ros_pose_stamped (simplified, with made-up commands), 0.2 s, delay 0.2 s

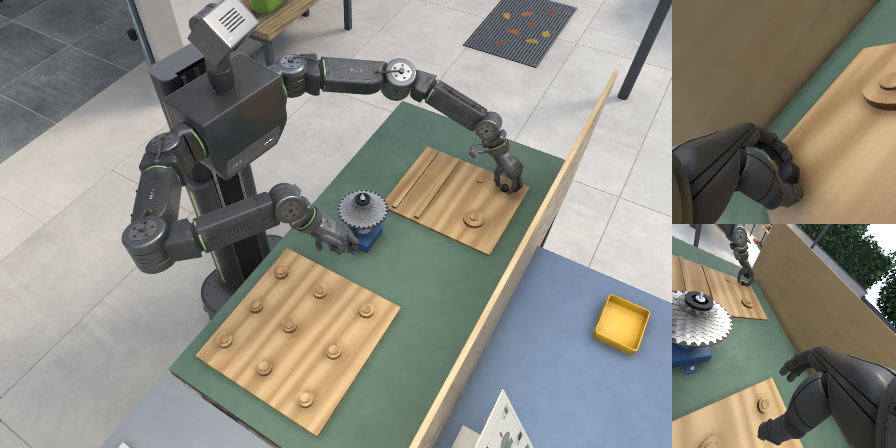R 513 -90 212, 0 0 -100, 76 65 0, 60, tips 12 3 105, 20 76 105, 5 76 105, -8 34 55, -18 33 50. L 652 505 25, 2 0 -100, -100 2 -2, 29, tips 13 -18 105, 20 -59 105, 5 -60 105, -8 -34 55, -18 -32 50. Base. Camera 1067 -626 1259, -45 44 -78, 74 67 -4
right_pose: {position: {x: 0.5131, y: -0.0902, z: 0.2119}, orientation: {x: -0.419, y: -0.908, z: 0.001, w: 0.002}}
right_gripper: {position: 0.0596}
right_thumb: {thumb_x: 0.0124, thumb_y: 0.0035, thumb_z: 0.1048}
right_index: {index_x: 0.0202, index_y: 0.0756, index_z: 0.1054}
right_middle: {middle_x: 0.0051, middle_y: 0.0757, middle_z: 0.1049}
right_ring: {ring_x: -0.0082, ring_y: 0.0343, ring_z: 0.0552}
right_little: {little_x: -0.0176, little_y: 0.0330, little_z: 0.0497}
left_pose: {position: {x: 0.6517, y: 0.5050, z: 0.0245}, orientation: {x: -0.700, y: 0.714, z: -0.010, w: 0.007}}
left_gripper: {position: 0.0292}
left_thumb: {thumb_x: 0.0128, thumb_y: -0.0176, thumb_z: 0.1045}
left_index: {index_x: 0.0199, index_y: -0.0587, index_z: 0.1051}
left_middle: {middle_x: 0.0050, middle_y: -0.0602, middle_z: 0.1049}
left_ring: {ring_x: -0.0083, ring_y: -0.0338, ring_z: 0.0552}
left_little: {little_x: -0.0181, little_y: -0.0324, little_z: 0.0504}
base: {forward: 0.0000, left: 0.0000, turn_left: 0.000}

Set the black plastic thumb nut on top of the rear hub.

right_pose: {position: {x: 0.5132, y: -0.0900, z: 0.2119}, orientation: {x: -0.419, y: -0.908, z: 0.001, w: 0.002}}
right_gripper: {position: 0.0593}
right_thumb: {thumb_x: 0.0128, thumb_y: 0.0040, thumb_z: 0.1048}
right_index: {index_x: 0.0201, index_y: 0.0758, index_z: 0.1054}
right_middle: {middle_x: 0.0051, middle_y: 0.0759, middle_z: 0.1049}
right_ring: {ring_x: -0.0082, ring_y: 0.0344, ring_z: 0.0547}
right_little: {little_x: -0.0182, little_y: 0.0334, little_z: 0.0493}
left_pose: {position: {x: 0.6518, y: 0.5050, z: 0.0245}, orientation: {x: -0.699, y: 0.715, z: -0.011, w: 0.007}}
left_gripper: {position: 0.0164}
left_thumb: {thumb_x: 0.0129, thumb_y: -0.0249, thumb_z: 0.1046}
left_index: {index_x: 0.0199, index_y: -0.0521, index_z: 0.1051}
left_middle: {middle_x: 0.0049, middle_y: -0.0537, middle_z: 0.1049}
left_ring: {ring_x: -0.0084, ring_y: -0.0339, ring_z: 0.0548}
left_little: {little_x: -0.0179, little_y: -0.0324, little_z: 0.0504}
